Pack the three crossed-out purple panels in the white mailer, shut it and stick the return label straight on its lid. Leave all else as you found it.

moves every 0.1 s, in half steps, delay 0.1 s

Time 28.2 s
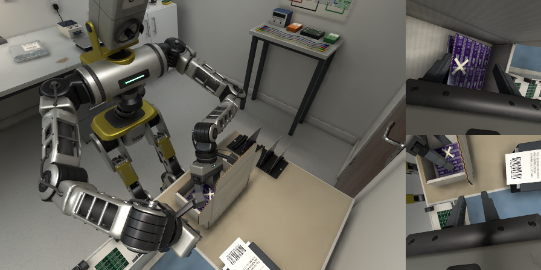C546 R497640307532588535575500433030e422617323 L511667342508585448438463431080e535634436

L507508510
L502502503
hold
hold
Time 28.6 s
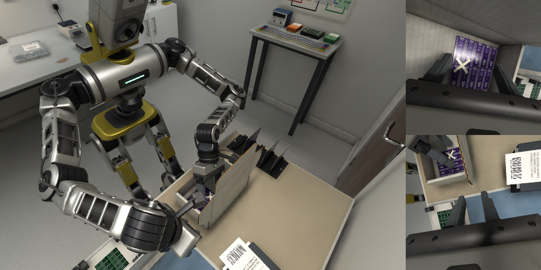C546 R497640307532588535575500433030e422617323 L512669344508585448438463431080e535635438

L498480511500500500487
L497460525500500500465
L502442542499506498500
L510436550500514497500
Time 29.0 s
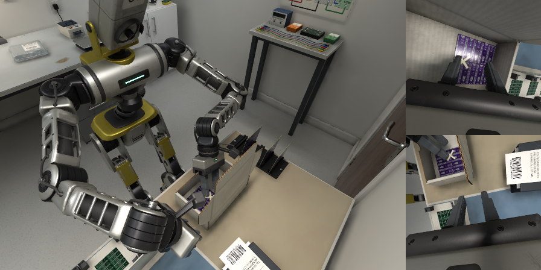C546 R497640307532588535575500433030e422617323 L512664348507585447438463431045e537634440

L523448550502524496500
L532466546501532494496
L536480541500536493500
L536484538501536492500
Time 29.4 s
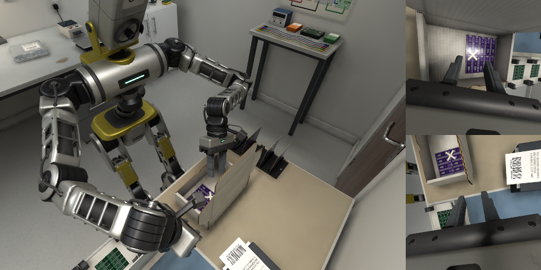C546 R497640307532588535575500433030e422617323 L517654358500585447424465445041e543628450

L538486537501536492500
L541484537500536493496
L541486537501536494500
L541486534501536492500
